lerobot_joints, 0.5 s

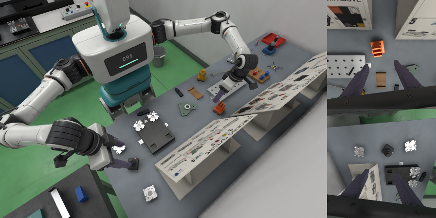R joints 97 54 -73 96 -73 97 -32, 477 -229 1055, 7 30 -95, -98 21 0, 73. L joints 105 54 -103 86 -75 97 -140, 465 339 952, -17 -3 -98, 15 -99 0, 73. Torso joints 333. Base. Camera 720 -208 1630, -46 31 -83, 59 80 -2
{"right_j1.pos": 96.6, "right_j2.pos": 54.4, "right_j3.pos": -72.8, "right_j4.pos": 95.7, "right_j5.pos": -73.4, "right_j6.pos": 96.7, "right_j7.pos": -32.0, "right_grip.pos": 57, "left_j1.pos": 105.1, "left_j2.pos": 54.3, "left_j3.pos": -103.3, "left_j4.pos": 85.9, "left_j5.pos": -74.7, "left_j6.pos": 97.4, "left_j7.pos": -140.2, "left_grip.pos": 57, "t1.pos": 333.5, "forward.pos": 0.0, "left.pos": 0.0, "turn_left.pos": 0.0}

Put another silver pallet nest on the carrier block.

{"right_j1.pos": 91.7, "right_j2.pos": 43.0, "right_j3.pos": -81.0, "right_j4.pos": 77.6, "right_j5.pos": -81.9, "right_j6.pos": 90.4, "right_j7.pos": -42.3, "right_grip.pos": 57, "left_j1.pos": 103.0, "left_j2.pos": 51.4, "left_j3.pos": -103.4, "left_j4.pos": 78.0, "left_j5.pos": -75.9, "left_j6.pos": 96.8, "left_j7.pos": -145.3, "left_grip.pos": 57, "t1.pos": 327.7, "forward.pos": 0.1, "left.pos": 0.0, "turn_left.pos": 0.0}
